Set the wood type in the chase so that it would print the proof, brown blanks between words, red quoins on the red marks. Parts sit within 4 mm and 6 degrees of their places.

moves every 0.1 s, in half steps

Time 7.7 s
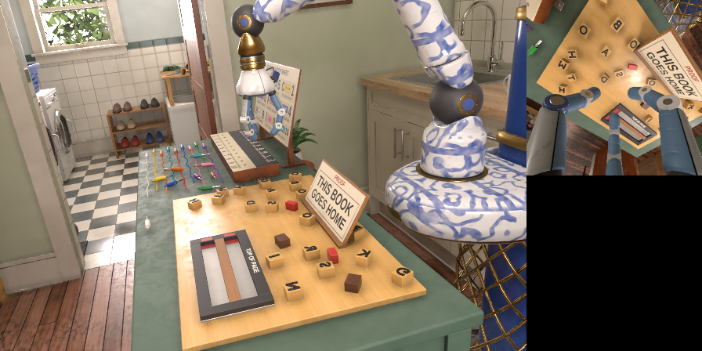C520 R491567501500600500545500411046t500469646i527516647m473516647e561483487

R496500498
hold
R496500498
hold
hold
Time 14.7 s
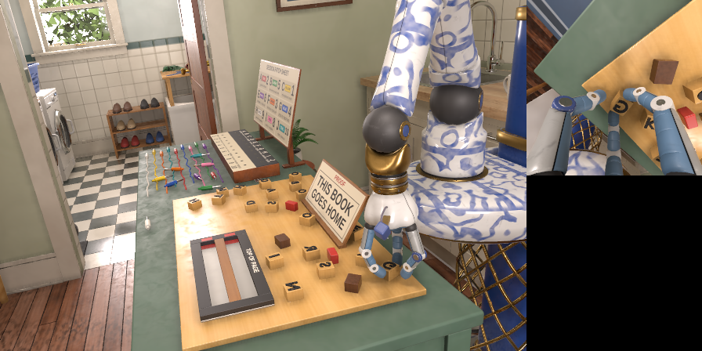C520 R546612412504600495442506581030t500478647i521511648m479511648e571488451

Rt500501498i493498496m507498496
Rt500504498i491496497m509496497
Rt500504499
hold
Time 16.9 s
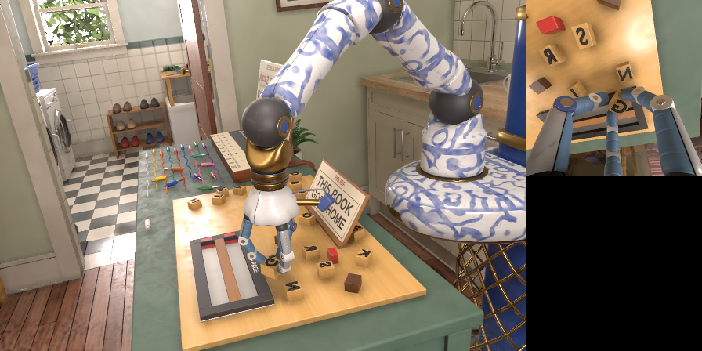C520 R490602410494599508446504416026t500482645i521508646m479508646e543505453

R380502486500394508500
R384504484498398508500
R408510484496418506500
R434518486496440504500
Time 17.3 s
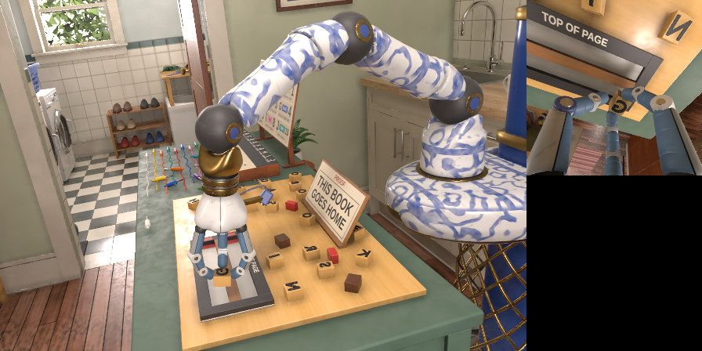C520 R469603409487599501511502401026t500482645i521508646m479508646e532518456

R462518488498466504500
R482516490498486504500
R490510492
R492504496500500500500
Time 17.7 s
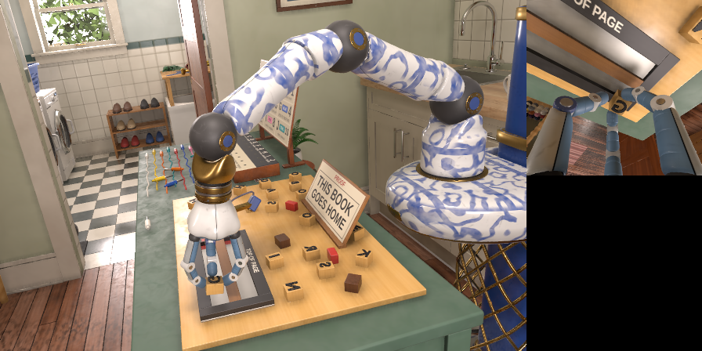C520 R466606408485599498522502402026t500482645i521508646m479508646e529522457

hold
R494502494
hold
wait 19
R496514496498498498500
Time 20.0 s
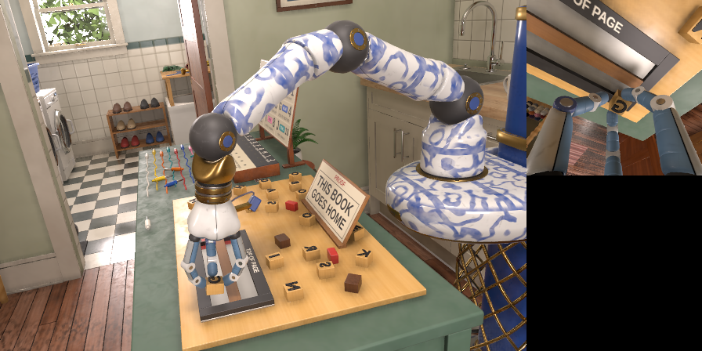C520 R466606408486599499521502402026t500482645i521508646m479508646e529522457

R500524496496496498500t500499500i492499498m508499498
R500520494t500499500i492499497m508499497
R498510494t500501500
R498506494t500501500
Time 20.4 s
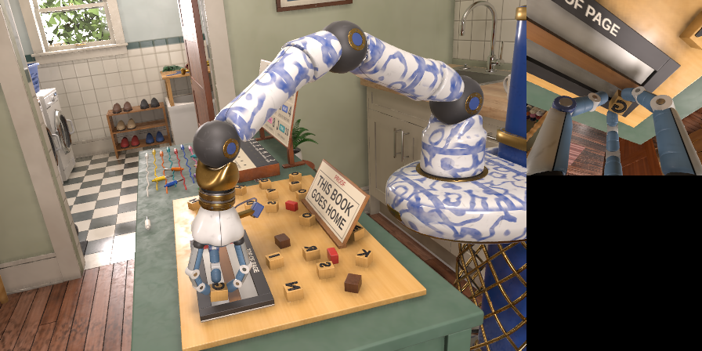C520 R468609408486599497523500403026t500481645i521508646m479508646e529522457

R496506494500500498500
R494506494500500494500
R490508492502500490500
R486508490504500486500
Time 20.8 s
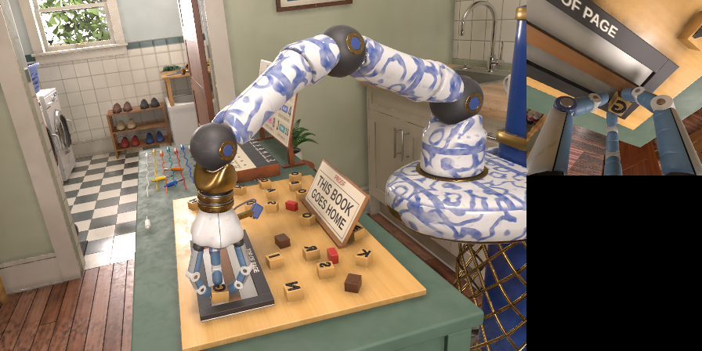C520 R468610407490599497523500403026t500482645i520508646m479508646e528525457

R484506488504500484500
R486506490502500488500
R488504492502500492500
R488502494
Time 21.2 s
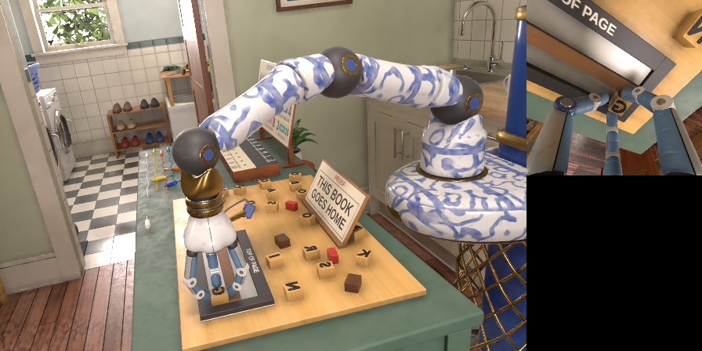C520 R467611407499600499523500403026t500482645i520508646m479508646e525534454

R488502494500500498500
hold
hold
hold
R488502492
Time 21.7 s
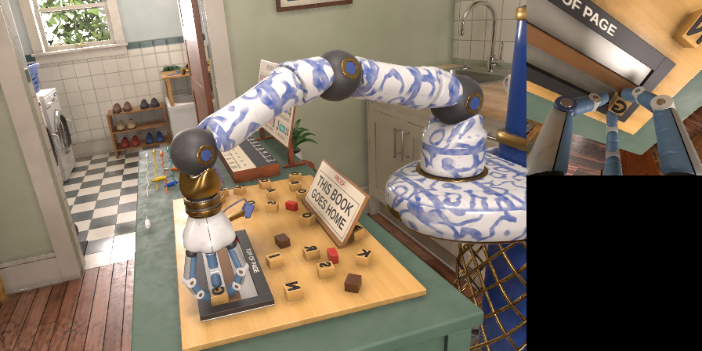C520 R467611407500600499523499403026t500482645i520508646m479508646e525535453

hold
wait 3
Rt500499500m508499498
Rt500496501i496501499m505501499
Rt500492502i502504500m499504500
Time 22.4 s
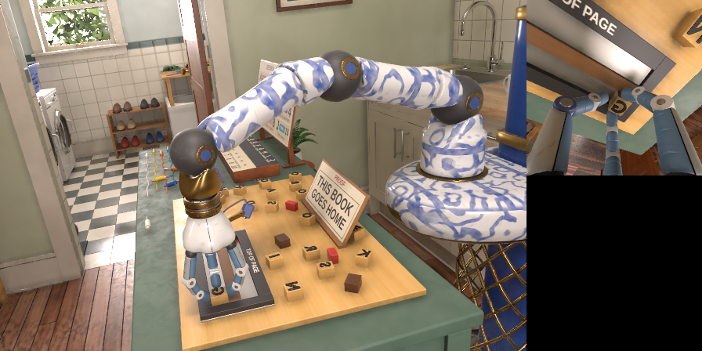C520 R467611407500600499523500403027t500481645i521509646m479508646e525535453

Rt500490502i505506501m496506501
Ri504506500m496506500
Ri503504500
Ri501501500
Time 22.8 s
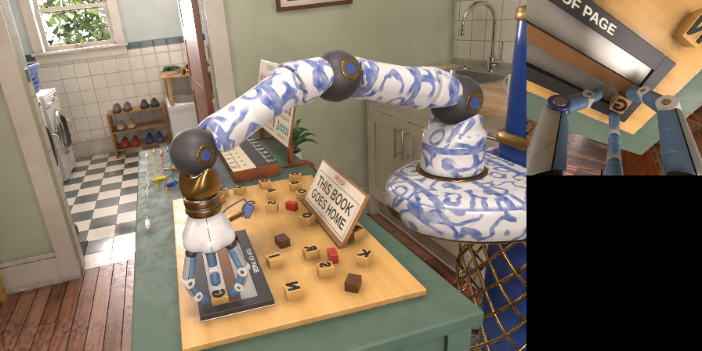C520 R467611407500600499523499403042t500471647i525515646m475515646e525535453

hold
Rm500499500
Rm500499500
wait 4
R490500494
hold
hold
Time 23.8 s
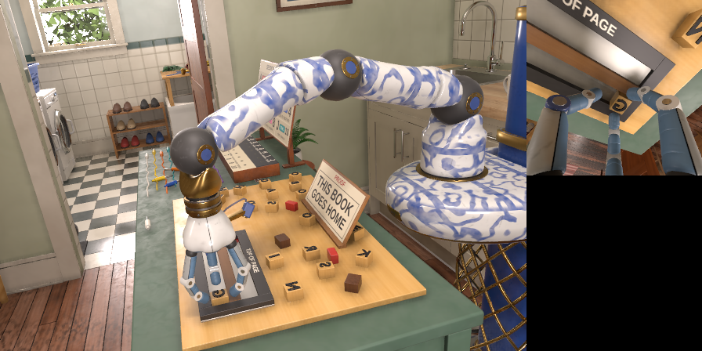C520 R467611407500600499523499403042t500471647i525515646m474514646e525535453

R488492494
R490480496
R492472510
R494470528t500498500i502501500m499501500
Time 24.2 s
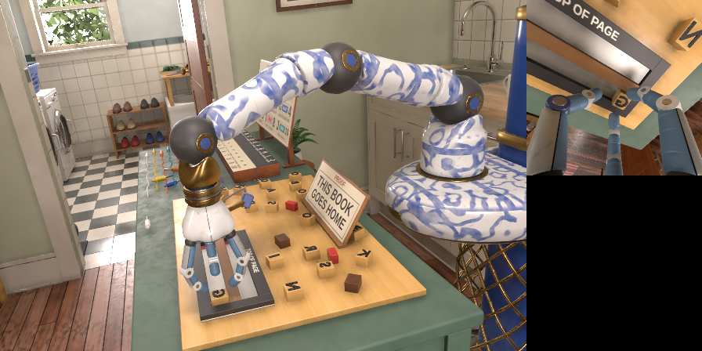C520 R468606409500600499523500403042t500471647i525515646m474514646e526531455

R502480564502498500500
R508492596502496500500
R514498620502496498500
R516500628
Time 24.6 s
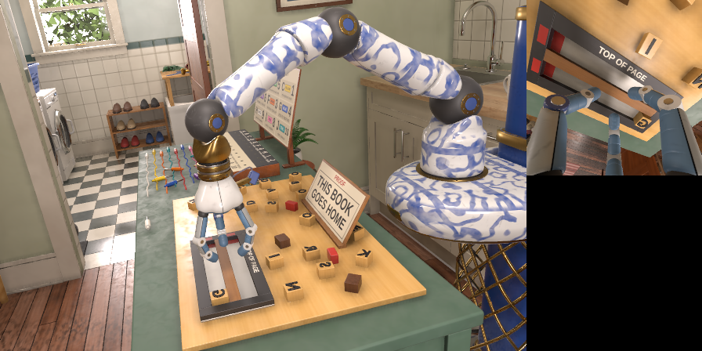C520 R471604432499600500525501403046t500469647i527516647m474515646e528516469

R516502630502498498500
R516502632504496498500
R514502632504496498500
R514502630502496498500
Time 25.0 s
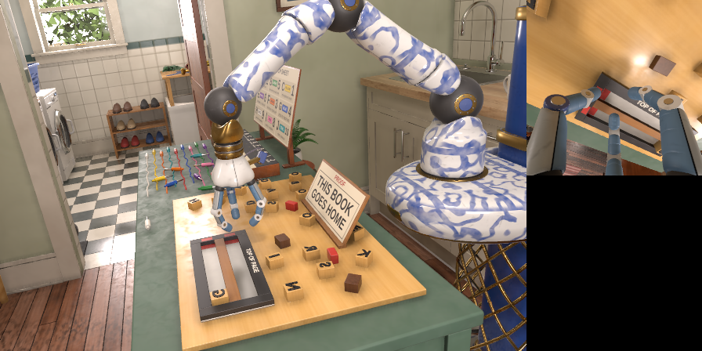C520 R476604461499600502527502404046t500469647i527516647m474515646e534505486

R514502630
R514500632502498500500
R514500632504496500500
R514502632
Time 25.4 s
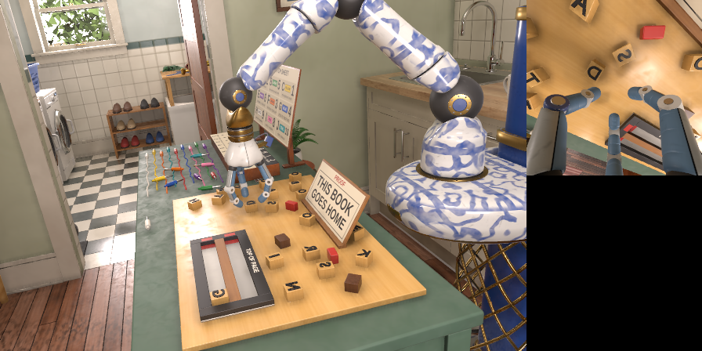C520 R480604490499600503529503404046t500469647i527516647m474515646e540499500

R514502632502498498500
R514502632502498498500
R514500630502496500500
R514502630
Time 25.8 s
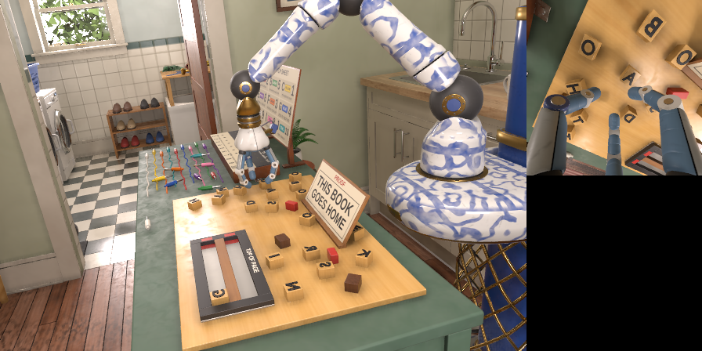C520 R485604520499600504531504405046t500469647i527516647m474515646e545497512

R512504616502498500500
R510508598504498500500
R506510566
R500510534
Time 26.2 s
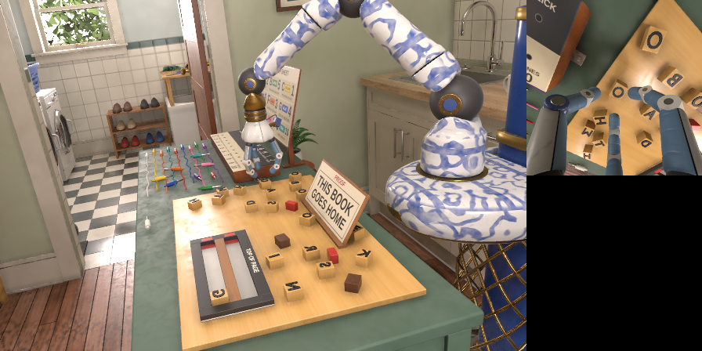C520 R488605538499600505532505406046t500469647i527516647m474515646e548499520

R496506512500500500500
hold
hold
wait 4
R494502502
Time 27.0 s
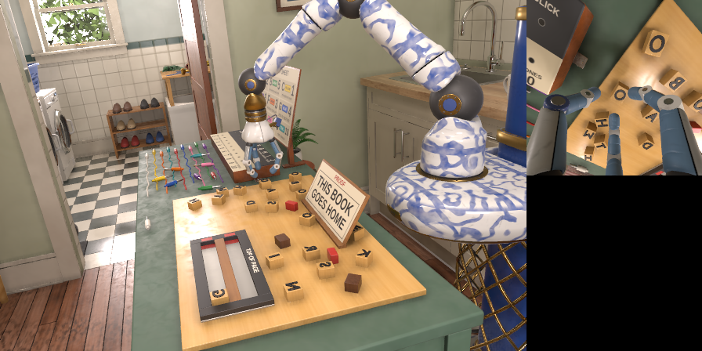C520 R488605539499600505532505406046t500469647i527516647m474515646e548499521

hold
hold
R494502500
hold
R496504502
